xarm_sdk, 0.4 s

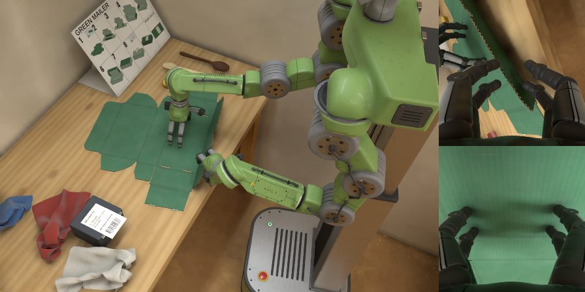R 544 -126 836, 4 0 -100, 0 100 0, 116, tips 19 -65 146, 18 67 146, -18 64 147, -18 -64 147. L 405 47 882, 39 -54 -75, -52 54 -66, 34, tips 18 25 147, 18 -25 147, -18 -25 147, -18 26 147. Base. Camera 232 900 2113, 10 -61 -79, -98 -19 2
right.set_servo_cartesian([543.7, -125.8, 836.0, -179.9, 2.5, 179.8])
right.set_gripper_position(785)
right.move_thumb(18.6, -65.2, 146.0)
right.move_index(18.4, 67.3, 145.5)
right.move_middle(-18.4, 63.5, 146.6)
right.move_ring(-18.4, -64.0, 147.1)
left.set_servo_cartesian([404.7, 47.0, 882.2, -138.5, -3.8, -139.6])
left.set_gripper_position(232)
left.move_thumb(18.4, 25.3, 146.7)
left.move_index(18.4, -25.1, 146.8)
left.move_middle(-18.4, -24.8, 146.8)
left.move_ring(-18.4, 25.6, 146.7)
base.move(0.0, 0.0, 0.0)

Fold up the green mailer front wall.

right.set_servo_cartesian([539.6, -126.3, 821.0, -180.0, 2.2, 180.3])
right.set_gripper_position(682)
right.move_thumb(18.7, -63.2, 147.4)
right.move_index(18.4, 64.1, 147.0)
right.move_middle(-18.4, 63.6, 146.6)
right.move_ring(-18.4, -63.1, 147.3)
left.set_servo_cartesian([441.2, 63.5, 893.1, -135.1, -2.3, -155.2])
left.set_gripper_position(230)
left.move_index(18.4, -25.1, 147.0)
left.move_middle(-18.4, -25.1, 147.0)
left.move_ring(-18.4, 25.6, 146.6)
base.move(0.0, 0.1, 0.0)
